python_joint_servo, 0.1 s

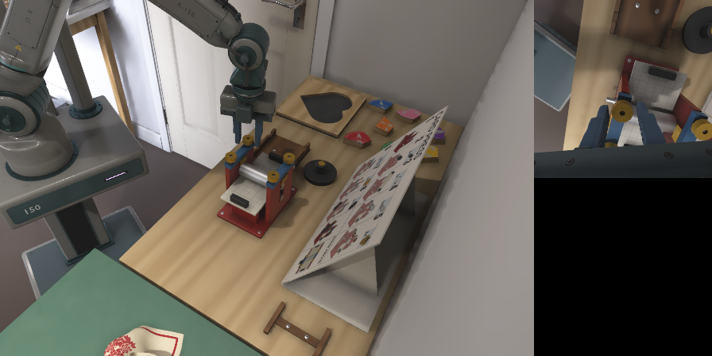R joints -62 26 -14 98 7 57 93, 375 399 161, 0 -1 -100, 73 69 -1, 34. Torso joints 472. Base. Camera 963 11 753, -56 42 -71, 58 82 3
arm.servo_j([-1.090, 0.455, -0.241, 1.719, 0.116, 0.990, 1.624])
arm.gripper.move(0.034)
torso.move(0.472)
base.move(0.000, 0.000, 0.000)

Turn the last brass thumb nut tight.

arm.servo_j([-1.015, 0.454, -0.143, 1.713, 0.067, 0.991, 1.168])
